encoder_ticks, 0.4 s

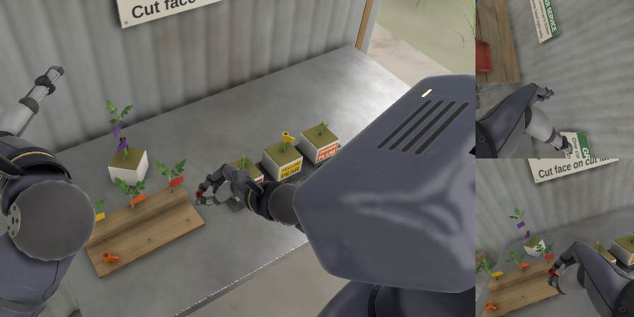R joints 14 22 -38 124 -5 -67 96, 521 -48 114, 42 64 -64, 86 -52 4, 0, tips 15 36 124, 16 56 125, 7 44 64, -10 41 57, -22 41 52. L joints 56 30 -14 141 20 -106 144, 511 204 508, 83 -55 11, -55 -75 38, 96, tips 15 12 123, 21 -106 124, 4 -106 125, -13 -107 122, -28 -104 102. Torso joints 712. Camera 1 228 858, 56 -39 -73, -55 -83 2
2202,2301,1619,3457,1988,1283,3146,0,15,36,124,16,56,125,7,44,64,-10,41,57,-22,41,52,2687,2389,1889,3652,2274,842,3690,96,15,12,123,21,-106,124,4,-106,125,-13,-107,122,-28,-104,102,712

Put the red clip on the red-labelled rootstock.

2196,2393,1733,3508,2066,1244,3163,0,16,50,119,18,43,120,7,44,64,-10,43,56,-21,42,51,2687,2389,1889,3651,2274,841,3690,96,15,12,123,21,-106,124,4,-106,125,-13,-107,122,-28,-104,102,712
